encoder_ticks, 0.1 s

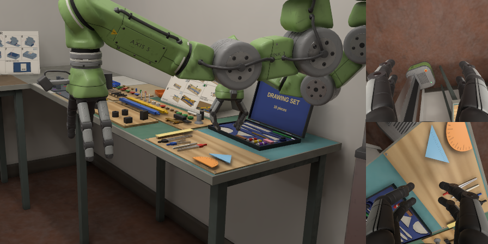R joints -8 -6 34 85 120 147 81, 464 -143 90, 1 0 -100, 68 73 0, 50, tips 18 -33 147, 18 33 147, -18 32 147, -18 -33 147. L joints 54 -18 87 46 113 155 -143, 319 531 217, 0 0 -100, 92 -38 0, 126, tips 18 74 147, 18 -74 147, -18 -74 147, -18 74 147. Torso joints 776. Base. Camera -378 1046 495, 63 -73 -26, -75 -66 3
1957,1974,2433,3019,3419,3721,2975,50,18,-33,147,18,33,147,-18,32,147,-18,-33,147,2666,1847,3035,2576,3339,3817,418,126,18,74,147,18,-74,147,-18,-74,147,-18,74,147,776,0,0,2048

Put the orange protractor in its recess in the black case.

1955,1974,2433,3019,3418,3722,2976,50,18,-33,147,18,33,147,-18,33,147,-18,-33,147,2667,1848,3034,2575,3339,3816,418,126,18,74,147,18,-74,147,-18,-74,147,-18,74,147,776,1,-18,2120
